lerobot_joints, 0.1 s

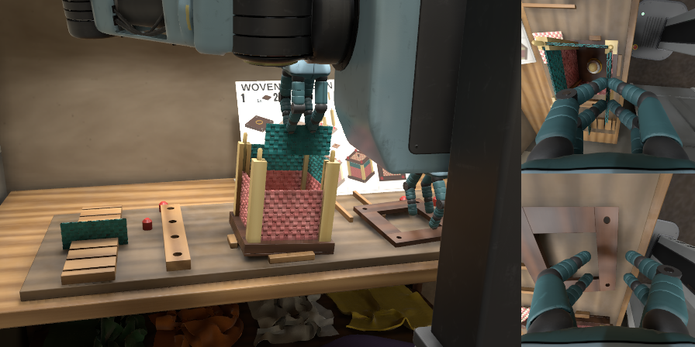R joints 103 34 -129 123 -101 58 79, 350 -114 69, 2 0 -100, -98 -19 -2, 46, tips 19 -31 131, 19 31 131, -19 31 131, -19 -31 131. L joints 95 53 -82 140 96 -96 92, 320 145 251, 8 2 -100, -99 -10 -8, 0, tips 18 6 130, 19 -7 131, -19 -8 130, -19 6 131. Torso joints 731. Base. Camera -502 333 414, 95 -14 -28, -15 -99 0
{"right_j1.pos": 102.6, "right_j2.pos": 33.7, "right_j3.pos": -128.6, "right_j4.pos": 123.4, "right_j5.pos": -100.6, "right_j6.pos": 57.9, "right_j7.pos": 78.9, "right_grip.pos": 41, "right_thumb_x.pos": 18.6, "right_thumb_y.pos": -30.6, "right_thumb_z.pos": 130.9, "right_index_x.pos": 18.6, "right_index_y.pos": 31.1, "right_index_z.pos": 131.0, "right_middle_x.pos": -18.6, "right_middle_y.pos": 31.1, "right_middle_z.pos": 131.0, "right_ring_x.pos": -18.6, "right_ring_y.pos": -31.1, "right_ring_z.pos": 131.0, "left_j1.pos": 94.5, "left_j2.pos": 53.5, "left_j3.pos": -82.1, "left_j4.pos": 139.7, "left_j5.pos": 95.7, "left_j6.pos": -96.5, "left_j7.pos": 92.0, "left_grip.pos": 0, "left_thumb_x.pos": 18.2, "left_thumb_y.pos": 6.4, "left_thumb_z.pos": 130.3, "left_index_x.pos": 18.6, "left_index_y.pos": -7.3, "left_index_z.pos": 130.6, "left_middle_x.pos": -18.6, "left_middle_y.pos": -8.4, "left_middle_z.pos": 130.4, "left_ring_x.pos": -18.6, "left_ring_y.pos": 5.9, "left_ring_z.pos": 130.7, "t1.pos": 731.2, "forward.pos": 0.0, "left.pos": 0.0, "turn_left.pos": 0.0}

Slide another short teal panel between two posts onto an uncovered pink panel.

{"right_j1.pos": 102.6, "right_j2.pos": 33.7, "right_j3.pos": -128.6, "right_j4.pos": 123.4, "right_j5.pos": -100.6, "right_j6.pos": 57.9, "right_j7.pos": 78.8, "right_grip.pos": 41, "right_thumb_x.pos": 18.6, "right_thumb_y.pos": -31.2, "right_thumb_z.pos": 130.9, "right_index_x.pos": 18.6, "right_index_y.pos": 31.4, "right_index_z.pos": 131.1, "right_middle_x.pos": -18.6, "right_middle_y.pos": 31.5, "right_middle_z.pos": 131.1, "right_ring_x.pos": -18.6, "right_ring_y.pos": -31.5, "right_ring_z.pos": 131.1, "left_j1.pos": 94.2, "left_j2.pos": 53.3, "left_j3.pos": -82.5, "left_j4.pos": 139.6, "left_j5.pos": 95.1, "left_j6.pos": -96.2, "left_j7.pos": 92.0, "left_grip.pos": 0, "left_thumb_x.pos": 18.3, "left_thumb_y.pos": -5.5, "left_thumb_z.pos": 124.2, "left_index_x.pos": 18.6, "left_index_y.pos": 14.5, "left_index_z.pos": 117.8, "left_middle_x.pos": -18.6, "left_middle_y.pos": 14.4, "left_middle_z.pos": 117.4, "left_ring_x.pos": -18.6, "left_ring_y.pos": -13.3, "left_ring_z.pos": 120.2, "t1.pos": 731.2, "forward.pos": 0.0, "left.pos": 0.0, "turn_left.pos": 0.0}
